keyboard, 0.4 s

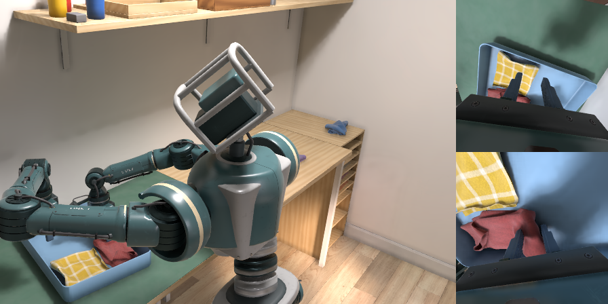R -364 913 1255, 14 98 -16, -65 21 73, 36. L -490 788 1082, 1 100 0, -75 1 66, 40. Base. Camera 1723, 3 41 91, 100 -6 0

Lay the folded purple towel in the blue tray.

R> a2 r14 w1
